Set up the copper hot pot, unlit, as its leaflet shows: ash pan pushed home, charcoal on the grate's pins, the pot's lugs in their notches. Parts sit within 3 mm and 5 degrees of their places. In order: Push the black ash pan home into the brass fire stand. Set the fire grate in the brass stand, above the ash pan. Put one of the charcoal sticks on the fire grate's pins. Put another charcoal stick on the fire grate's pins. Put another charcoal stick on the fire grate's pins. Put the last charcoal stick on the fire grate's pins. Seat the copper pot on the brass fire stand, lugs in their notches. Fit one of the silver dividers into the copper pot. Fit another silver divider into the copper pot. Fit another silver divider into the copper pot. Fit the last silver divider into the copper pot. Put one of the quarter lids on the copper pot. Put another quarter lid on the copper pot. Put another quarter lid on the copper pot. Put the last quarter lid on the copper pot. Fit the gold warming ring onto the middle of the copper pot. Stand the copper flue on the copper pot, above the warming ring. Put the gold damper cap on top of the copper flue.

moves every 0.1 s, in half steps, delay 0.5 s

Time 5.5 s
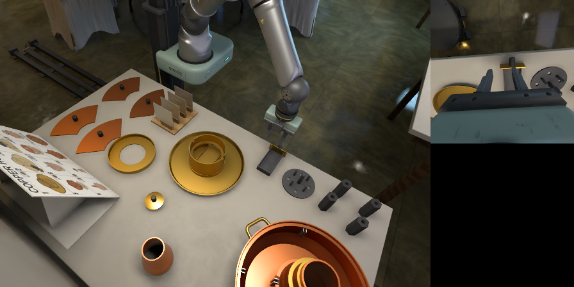C553 R566677388499600501582501443042e523558443

hold
R501520502
R503540505500498500500
R501546502
R500540500500498500489
R500524500
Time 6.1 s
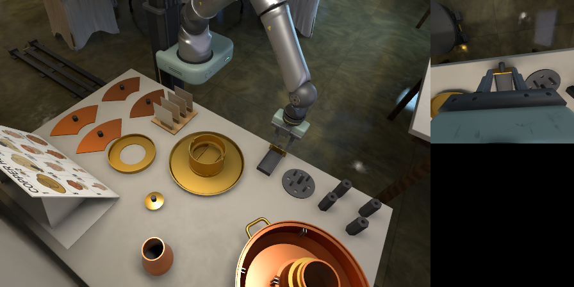C553 R571679387500600500580500440042e527562441

R501510502500500500469
hold
R500502500
hold
R500498500
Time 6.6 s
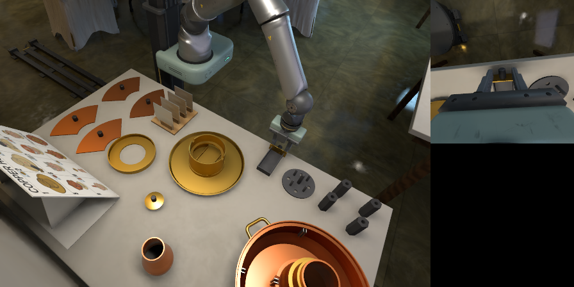C553 R571688387500600500581500441031e529567438

R498482501
R492460506
R469438520
R443426537
R424422550
R414426558e430424565
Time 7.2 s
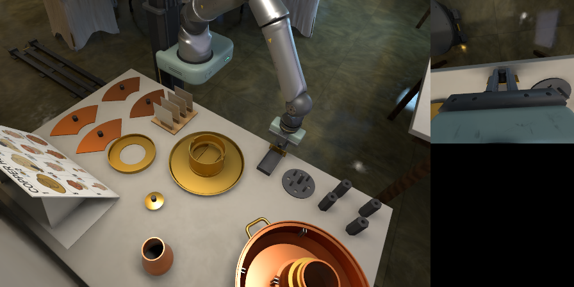C553 R571688388500600501581500441015e530567438

R407432560e427430570
R404440561
R416456556
R429470548
R453484532499498502500
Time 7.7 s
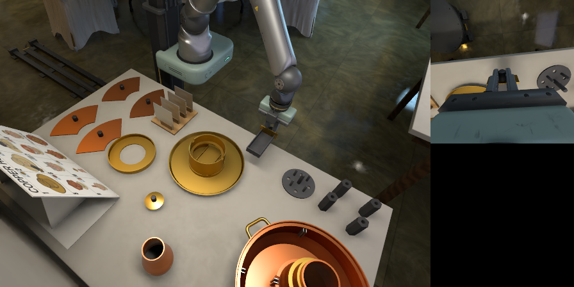C553 R558670397501600500581499441015e520552449

R474494517
R489500507
hold
hold
hold
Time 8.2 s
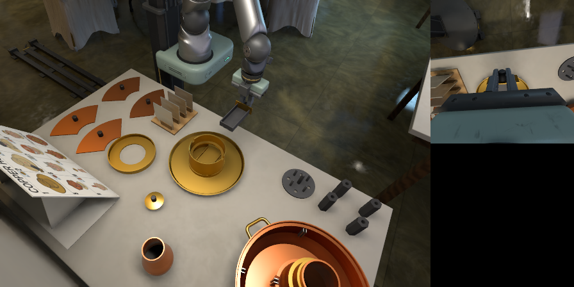C553 R535657412500600500581500441015e503537468

R500520500
R500544500
R502564499
R502576499500500500500
R499582498
R495576494
